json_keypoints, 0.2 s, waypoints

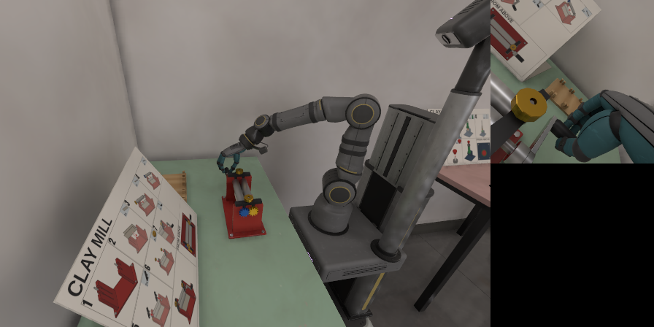R 426 -160 101, 17 3 -98, 98 0 17, 13, tips 13 26 104, 17 51 105, 4 52 105. Base. Camera 521 568 536, -19 -85 -48, -98 19 5
{"arm": {"points": [404.8, -162.8, 219.0, 409.8, -159.6, 98.0, 441.9, -159.6, 103.7], "thumb": [13.0, 26.1, 104.2], "index": [16.9, 51.1, 104.9], "middle": [3.5, 51.5, 105.4]}, "base": [0.0, 0.0, 0.000]}

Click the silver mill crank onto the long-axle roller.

{"arm": {"points": [404.9, -164.7, 219.4, 407.4, -161.7, 98.0, 444.5, -162.0, 104.6], "thumb": [12.5, 22.9, 104.4], "index": [16.9, 54.0, 105.2], "middle": [3.5, 54.9, 105.4]}, "base": [0.5, 0.4, 0.000]}
